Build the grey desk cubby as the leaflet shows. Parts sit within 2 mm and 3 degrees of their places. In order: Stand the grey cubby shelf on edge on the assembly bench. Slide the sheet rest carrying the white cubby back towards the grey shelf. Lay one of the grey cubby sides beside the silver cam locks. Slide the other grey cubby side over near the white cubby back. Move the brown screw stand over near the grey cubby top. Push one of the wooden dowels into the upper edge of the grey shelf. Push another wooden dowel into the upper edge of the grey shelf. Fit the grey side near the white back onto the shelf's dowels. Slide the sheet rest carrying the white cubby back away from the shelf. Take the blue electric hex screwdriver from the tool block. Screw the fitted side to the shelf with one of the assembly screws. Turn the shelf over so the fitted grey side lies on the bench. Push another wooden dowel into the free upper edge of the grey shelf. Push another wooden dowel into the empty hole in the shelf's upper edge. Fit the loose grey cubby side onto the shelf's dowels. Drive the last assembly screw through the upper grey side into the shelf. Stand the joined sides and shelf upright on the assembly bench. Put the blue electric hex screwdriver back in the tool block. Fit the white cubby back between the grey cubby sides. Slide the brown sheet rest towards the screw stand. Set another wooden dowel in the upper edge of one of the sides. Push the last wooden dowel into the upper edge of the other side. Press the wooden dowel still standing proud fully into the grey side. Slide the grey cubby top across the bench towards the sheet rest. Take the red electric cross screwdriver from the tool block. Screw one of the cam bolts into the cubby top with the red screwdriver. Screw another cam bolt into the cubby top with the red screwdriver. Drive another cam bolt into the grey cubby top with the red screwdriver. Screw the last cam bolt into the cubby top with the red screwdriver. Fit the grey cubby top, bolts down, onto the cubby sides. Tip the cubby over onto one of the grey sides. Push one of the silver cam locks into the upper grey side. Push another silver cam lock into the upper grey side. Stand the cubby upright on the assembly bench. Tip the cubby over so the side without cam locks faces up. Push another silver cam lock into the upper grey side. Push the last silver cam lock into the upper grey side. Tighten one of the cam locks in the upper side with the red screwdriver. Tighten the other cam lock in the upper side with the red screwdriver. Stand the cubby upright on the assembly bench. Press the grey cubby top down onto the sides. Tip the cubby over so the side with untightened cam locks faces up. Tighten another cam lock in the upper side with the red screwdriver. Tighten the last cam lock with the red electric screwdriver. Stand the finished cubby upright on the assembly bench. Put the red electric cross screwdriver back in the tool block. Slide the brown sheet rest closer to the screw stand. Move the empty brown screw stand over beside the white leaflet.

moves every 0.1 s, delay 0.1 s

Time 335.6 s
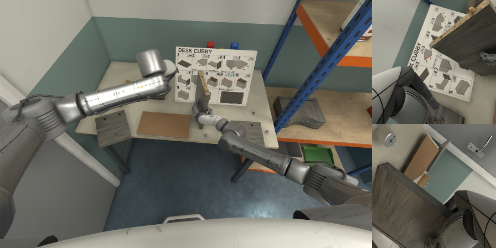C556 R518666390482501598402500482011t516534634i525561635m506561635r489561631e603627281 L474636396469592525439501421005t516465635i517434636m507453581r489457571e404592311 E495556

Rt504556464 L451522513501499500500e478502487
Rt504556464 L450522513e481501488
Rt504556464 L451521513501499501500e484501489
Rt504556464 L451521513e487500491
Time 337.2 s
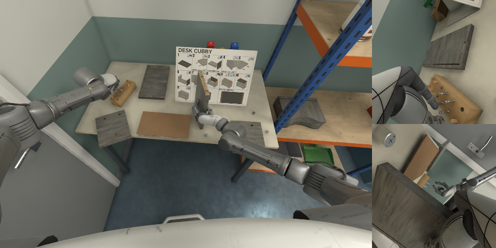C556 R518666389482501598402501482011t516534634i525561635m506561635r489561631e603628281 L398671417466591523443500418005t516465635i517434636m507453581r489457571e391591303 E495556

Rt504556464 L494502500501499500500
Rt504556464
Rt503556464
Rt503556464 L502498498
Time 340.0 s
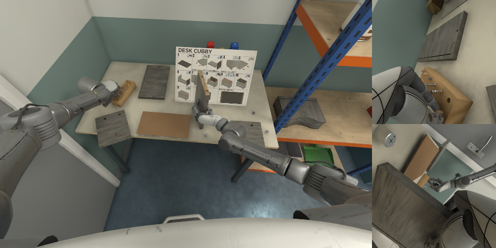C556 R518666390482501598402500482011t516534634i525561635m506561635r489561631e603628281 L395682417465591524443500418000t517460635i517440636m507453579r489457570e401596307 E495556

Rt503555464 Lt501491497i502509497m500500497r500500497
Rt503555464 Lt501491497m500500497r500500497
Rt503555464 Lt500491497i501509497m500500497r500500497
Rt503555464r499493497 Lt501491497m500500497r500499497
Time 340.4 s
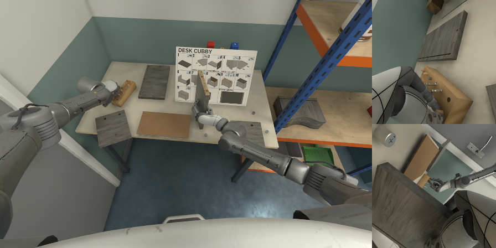C556 R518666390482501598402500482011t516534634i525561635m506561635r489561631e603628281 L395682417465591524443500418000t517459634i518440636m507453575r489457566e401596307 E495556

Rt503555464
Rt503555464 Lt501490497m500500497r500499497
Rt503555464 Lt501490497m500500497r500499497
Rt503555464 L501499497t501490497m500500497
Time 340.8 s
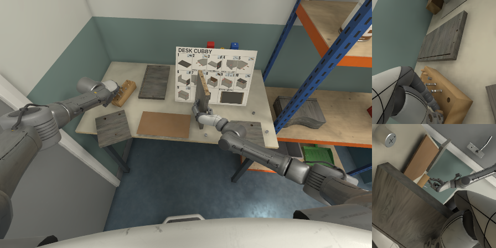C556 R518666390482501598402500482011t516534634i525561635m506561635r488561631e603628281 L395682417465591524443500418000t517460634i517441636m507453571r489455563e401596307 E495556

Rt503555464 L501495497t501490497m500499497r500499498
Rt503555464 L501490497t501490497r500498499
Rt503555464 L501485497t500492498i501508497m500499499r500499500
Rt503555464 L502481497t500495499i501505499m500500501r500500502e486490498
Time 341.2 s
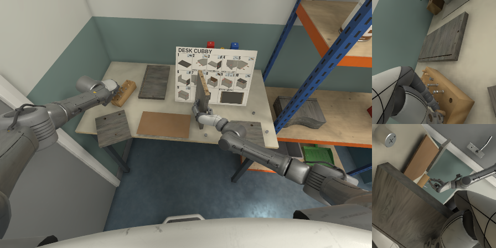C556 R518666389482501598402500482011t516534634i525561635m506561635r488561631e603628281 L395680417465591524443500418000t517460634i517440636m507452568r489454560e399595306 E495556

Rt503555464 L508475496t500495499m500501503r500501503
Rt502555464 L514469496500501500500t500495498m500501504r500501503
Rt502555464 L525470495t500495499i501506498r500501503
Rt502555464 L533473494499501499500t500494499
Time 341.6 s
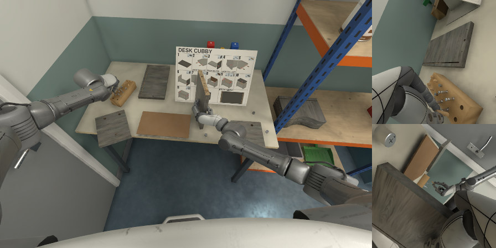C556 R518665389482501598402501482011t516534634i525561635m506561635r488561631e603628281 L399669417465590524443500418000t517460634i518440636m507453571r489455563e391591304 E495556

Rt502555464 L538475494498501499500t500493498i501507497
Rt502555464 L537475495t500492497r500500499
Rt502555464 L538475495499501500500t500491497i501508497m500500499r500500498
Rt502555464 L538475494499501499500t500492498i501507498m500499498r500499498
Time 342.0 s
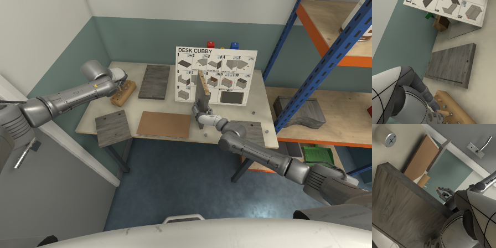C556 R518665390482501598402501482011t516534634i525561635m506561635r488561631e603628281 L414660415466591523442499418000t517460634i518440636m507453572r489455564e388589303 E495556

Rt502555465 L537475495499501499500t500492498i501508498
Rt502555465 L537476495499501499500t500493498
Rt502555465 L537475494499501499500t500494498i501507498e508489512
Rt502555464 L537475494498501500500t500495498i501506498m500501501r500501501e510489512
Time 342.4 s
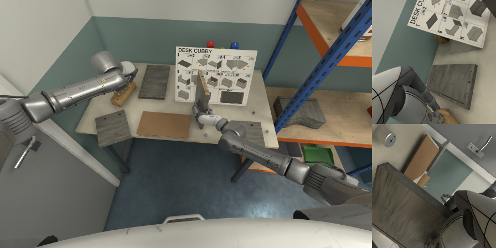C556 R518665390482501598402501482011t516534634i525561635m506561635r488561631e603628281 L430650413467592522441498419000t517460635i517440636m507452570r489454563e390587305 E495556

Rt502555465 L536475495499501500500t500495498i501505498m500501502e512491512
Rt502555465 L538477494499501499500t500494498r500501502
Rt502555465 L538477493499501500500t500494498m500500502
Rt502555465 L538478492t500494499
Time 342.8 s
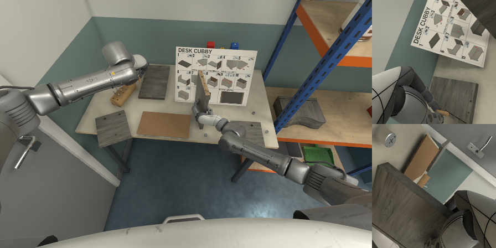C556 R518666389482501598402500482011t516534634i525561635m506561635r488561631e603628281 L445640411468592521440498420000t517460634i518440636m507453572r489455564e393583309 E495556

Rt502555465 L538477492500501500500t500494499
Rt502555465 L538478492500501500500t500494499
Rt502555465 L537478492t500494498
Rt502555465 L538478492500501500500t500495498
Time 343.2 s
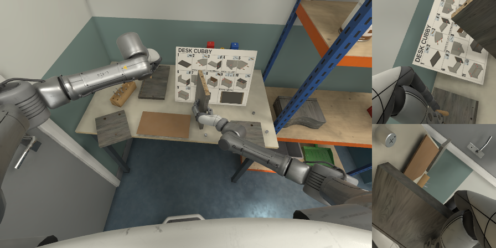C556 R518666390482501598402500482011t516534634i525561635m506561635r488561631e603628281 L460631408468592522439497421000t517460635i517440636m507452573r489455565e399581314 E495556

Rt501555465 L538478492t500495498e521490514
Rt501555465 L539478492t500495498
Rt501555465 L539480492500501501500t500495499
Rt501555465 L540482492t500495499
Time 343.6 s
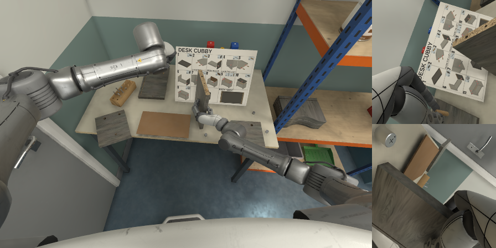C556 R518665389482501598402500482011t516534634i525561635m506561635r488561631e603628281 L476622406468592522438497421000t517460634i518440636m507452573r489455565e407577319 E495556

Rt501555465 L545488492501501500500t500494499
Rt501555465 L550495492t500494498
Rt501555465 L553499492502501500500t500494498e542500509
Rt501555465 L552500492t499495498
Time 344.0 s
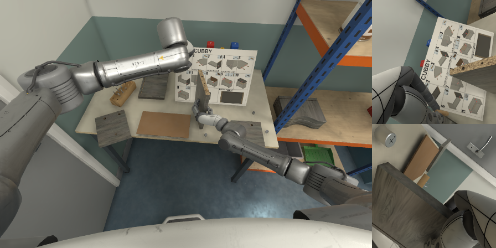C556 R518665389482501598402500482011t516534634i525561635m506561635r488561631e603628281 L496619403467592523438497422000t517460635i518440636m507452573r489455565e420576323 E495556

Rt501555465r501493497 L546499493502501500500t499495499
Rt501555465 L538501494502501500500t499495499
Rt501555464 L529499496502501500500t499494499
Rt501555464 L520499496t500494498
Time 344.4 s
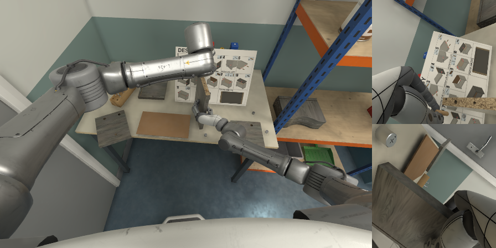C556 R518666390482500598402500482011t516534634i525561635m506561635r489561631e602628281 L514619401467591526437499423000t517460635i518440636m507452573r489455565e435577326 E495556

Rt501555464 L510499497t500494498
Rt501555465 Lt500494498
Rt501555465 Lt499495498
Rt501555464 Lt499495498
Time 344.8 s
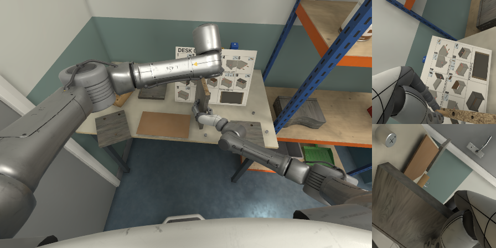C556 R518666390482501598402500482011t516534634i525561635m506561635r489561631e602628281 L518619401467591526436499423000t517460635i517440636m507452573r489455565e440577326 E495556

Rt501555464 L498500499t499495499
Rt501555464 L499503500t499494499
Rt501555464 L499507501t500494499
Rt501555464 L499508501499500499500t500494498
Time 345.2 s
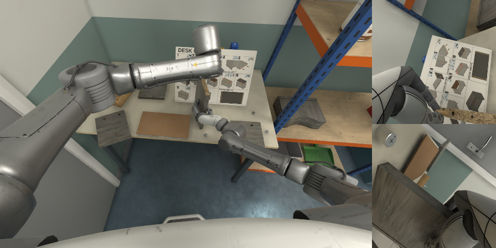C556 R518666390482501598402500482011t516534634i525561635m506561635r489561631e602628281 L518620401467591526436499423000t517460635i518440636m507452573r489455565e440577326 E495556

Rt501555464 L498507500t500494498
Rt501555464 L498504500499500499500t500495498
Rt501555464 Lt499495498
Rt501555464 Lt499495498
